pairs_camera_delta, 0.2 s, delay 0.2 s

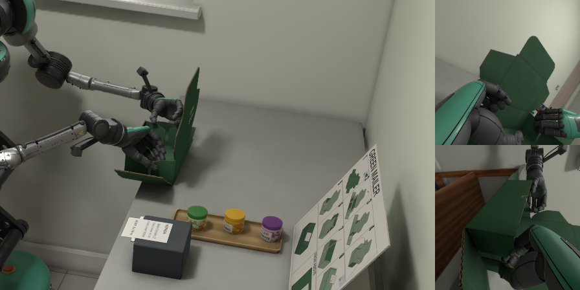R -167 51 1902, 66 72 24, 15 -44 89, 6, tips 14 36 124, 17 57 125, 3 57 125, -13 53 122, -27 54 110. L -150 -71 2072, -16 54 -83, -95 14 27, 48, tips 18 -16 124, 21 -79 125, 4 -80 125, -11 -81 122, -27 -83 109. Base. Camera 975, 11 -89 -45

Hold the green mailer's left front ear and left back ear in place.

R: position x=+2 y=+2 z=+1 rotation rx=+0.0 ry=+0.0 rz=+0.2 grip=+7 thumb thumb_x=+0 thumb_y=-3 thumb_z=+0 index index_x=+2 index_y=+5 index_z=+0 middle middle_x=+1 middle_y=+4 middle_z=+0 ring ring_x=+0 ring_y=+8 ring_z=+0 little little_x=-1 little_y=+9 little_z=+0 | L: position x=-1 y=+10 z=+5 rotation rx=+0.2 ry=-0.2 rz=+0.5 grip=-10 thumb thumb_x=-3 thumb_y=-5 thumb_z=-1 index index_x=-1 index_y=+4 index_z=-1 middle middle_x=+0 middle_y=+2 middle_z=+0 ring ring_x=-1 ring_y=+0 ring_z=+0 little little_x=-1 little_y=+0 little_z=+0 | base forward=+0 left=+0 turn_left=+0.0
